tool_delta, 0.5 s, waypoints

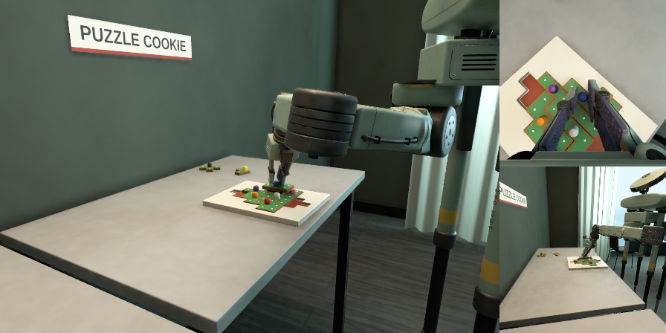R 79 276 987, -10 88 47, 98 0 21, 17. Base. Camera 336, 0 24 97, 100 0 0

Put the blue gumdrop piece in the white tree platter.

R494501507500500500495
